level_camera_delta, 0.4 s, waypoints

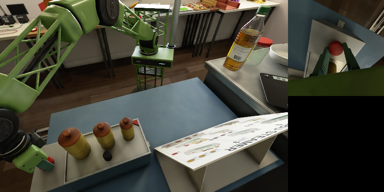R -322 463 137, 0 100 0, -84 0 54, 38. Base. Camera 1508, -1 72 69, 100 1 0

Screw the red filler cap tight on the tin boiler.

R500499500500484500510 B500500500
